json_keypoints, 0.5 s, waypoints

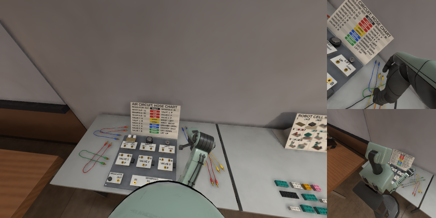R 499 -150 222, 3 -11 -99, 100 8 2, 35, tips 20 16 142, 22 89 132, 8 52 89, -14 48 80. Base. Head 3 44. Camera 112 5 889, 72 4 -70, 5 -100 0
{"arm": {"points": [495.7, -137.2, 341.2, 471.6, -152.6, 221.4, 526.6, -147.9, 222.4], "thumb": [20.2, 16.0, 142.1], "index": [21.8, 88.6, 131.6], "middle": [8.1, 52.2, 89.4], "ring": [-13.8, 48.2, 79.7]}, "base": [0.0, 0.0, 0.000], "head": [0.053, 0.769]}

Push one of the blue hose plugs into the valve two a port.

{"arm": {"points": [514.3, -4.8, 310.2, 505.7, -26.9, 191.4, 539.4, -21.7, 192.9], "thumb": [22.1, 32.6, 129.2], "index": [22.9, 78.6, 130.4], "middle": [8.1, 52.1, 90.0], "ring": [-13.7, 48.0, 79.9]}}
